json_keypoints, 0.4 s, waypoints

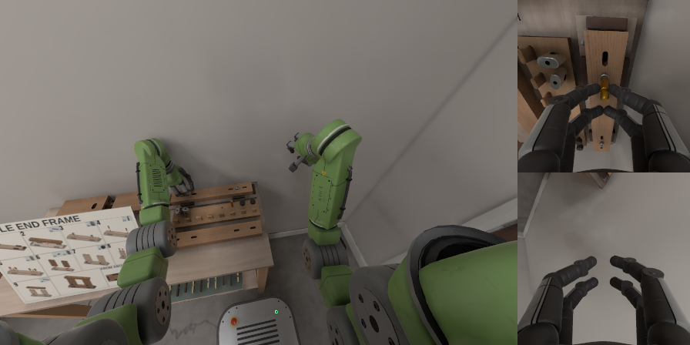R 539 -236 1176, 70 -6 -71, 58 63 52, 18, tips 18 -17 146, 18 17 146, -18 17 147, -18 -17 147. L 618 225 941, 1 -21 -98, 100 0 1, 10, tips 18 14 146, 18 -12 147, -18 -7 144, -18 8 144. Base. Camera 111 -13 1585, 65 -11 -75, -17 -98 0
{"right": {"points": [455.4, -229.0, 1260.9, 528.4, -248.2, 1165.7, 550.5, -224.0, 1185.5], "thumb": [18.4, -17.2, 146.5], "index": [18.4, 17.1, 146.5], "middle": [-18.4, 16.9, 146.6], "ring": [-18.4, -16.9, 146.9]}, "left": {"points": [616.7, 249.7, 1058.7, 632.6, 224.7, 941.5, 602.6, 224.7, 941.2], "thumb": [18.4, 13.6, 146.3], "index": [18.4, -12.4, 146.8], "middle": [-18.4, -6.8, 144.4], "ring": [-18.4, 7.7, 144.4]}, "base": [0.0, 0.0, 0.000]}

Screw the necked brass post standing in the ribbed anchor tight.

{"right": {"points": [455.5, -229.2, 1260.9, 528.5, -248.3, 1165.6, 550.7, -224.1, 1185.5], "thumb": [18.4, -16.5, 147.0], "index": [18.4, 16.9, 147.0], "middle": [-18.4, 16.6, 147.0], "ring": [-18.4, -17.2, 147.1]}, "left": {"points": [611.0, 247.3, 1058.9, 643.6, 246.5, 941.6, 617.0, 215.0, 941.6], "thumb": [18.4, 18.9, 146.2], "index": [18.4, -18.4, 146.7], "middle": [-18.4, -17.0, 146.3], "ring": [-18.4, 16.9, 146.3]}, "base": [0.1, 0.1, 0.000]}
